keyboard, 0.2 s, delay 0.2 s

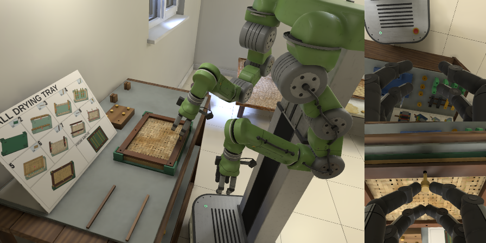R 39 558 765, -30 95 8, -26 0 -97, 10, tips 18 -12 147, 18 13 147, -18 6 146, -18 -7 146. L 216 674 595, 0 100 0, -7 0 -100, 35, tips 19 25 146, 18 -25 147, -18 -25 147, -18 25 147. Base. Camera 665, 5 56 83, 100 -10 0

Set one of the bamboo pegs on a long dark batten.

R> a1 f2 w1 x10
